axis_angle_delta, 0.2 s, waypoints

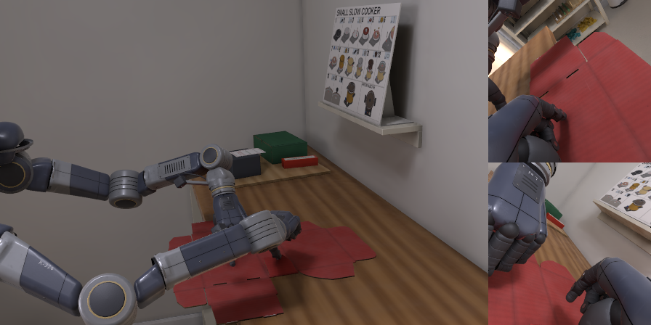R 700 -42 902, 24 43 -87, 39 78 49, 20, tips 16 23 124, 15 73 125, 6 44 74, -10 40 66, -21 39 60. L 584 28 872, 1 0 -100, -7 100 0, 73, tips 15 14 122, 16 -105 124, 6 -43 75, -10 -40 66, -21 -39 59. Base. Camera 445 -1094 1421, 17 95 -28, 98 -19 -6

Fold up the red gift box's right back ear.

right position: -0.1 -0.1 3.2; rotation: -0.90 -0.32 0.30 6.7; gripper: 2.1; thumb: 0.0 0.0 -0.1; index: 0.0 -0.1 0.0; middle: 0.0 0.0 0.0; ring: 0.0 0.0 0.0; little: 0.0 0.0 0.0
left position: 0.0 0.2 -1.9; rotation: 0.79 0.57 0.23 1.4; gripper: 5.7; thumb: 0.1 -0.5 0.2; index: 0.0 -0.2 -0.1; middle: 0.0 -0.1 0.0; ring: 0.0 0.0 0.0; little: 0.0 0.0 0.1
base: 0.0 0.0 0.0
